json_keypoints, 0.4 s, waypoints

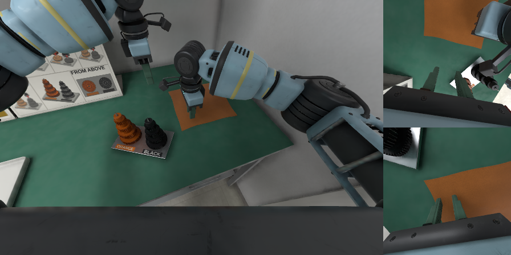R 549 3 862, 1 0 -100, 95 30 1, 25. L 601 144 986, 0 0 -100, -95 -30 0, 39. Base. Head 0 54. Camera 206 0 1239, 58 0 -81, 0 -100 0
{"right": {"points": [548.4, 2.3, 981.9, 527.8, -4.3, 861.8, 570.6, 9.4, 862.1]}, "left": {"points": [600.6, 144.3, 1105.8, 572.6, 134.8, 985.9, 628.6, 152.7, 985.8]}, "base": [0.0, 0.0, 0.000], "head": [-0.001, 0.950]}

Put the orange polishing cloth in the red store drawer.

{"right": {"points": [592.6, -41.1, 992.7, 569.2, -48.7, 872.5, 617.8, -33.3, 872.9]}, "left": {"points": [609.7, 106.7, 1071.8, 581.7, 97.2, 951.9, 637.7, 115.1, 951.8]}, "base": [-0.2, 0.1, 0.000]}
